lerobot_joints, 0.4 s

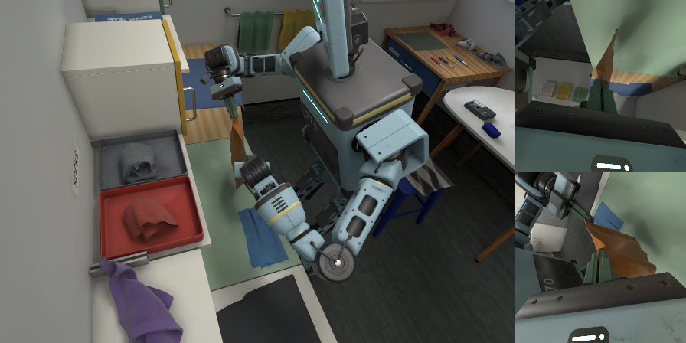R joints 60 52 -23 127 109 -83 -161, 367 -157 311, -8 77 -64, 65 -45 -62, 2. L joints 78 38 -61 120 95 -69 -34, 368 22 226, -19 -69 -70, 96 -26 -1, 2. Torso joints 445. Base. Camera 657 667 1012, -30 -59 -75, -93 35 10
{"right_j1.pos": 60.4, "right_j2.pos": 52.1, "right_j3.pos": -23.0, "right_j4.pos": 127.3, "right_j5.pos": 108.9, "right_j6.pos": -83.2, "right_j7.pos": -161.4, "right_grip.pos": 2, "left_j1.pos": 78.5, "left_j2.pos": 38.3, "left_j3.pos": -61.3, "left_j4.pos": 120.1, "left_j5.pos": 95.0, "left_j6.pos": -69.3, "left_j7.pos": -33.7, "left_grip.pos": 2, "t1.pos": 444.6, "forward.pos": 0.0, "left.pos": 0.0, "turn_left.pos": 0.0}

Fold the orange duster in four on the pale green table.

{"right_j1.pos": 50.4, "right_j2.pos": 57.7, "right_j3.pos": -16.8, "right_j4.pos": 128.4, "right_j5.pos": 105.9, "right_j6.pos": -75.3, "right_j7.pos": -162.7, "right_grip.pos": 0, "left_j1.pos": 89.0, "left_j2.pos": 33.3, "left_j3.pos": -65.9, "left_j4.pos": 120.0, "left_j5.pos": 88.3, "left_j6.pos": -76.9, "left_j7.pos": -16.0, "left_grip.pos": 3, "t1.pos": 444.7, "forward.pos": -0.2, "left.pos": 0.0, "turn_left.pos": 0.0}
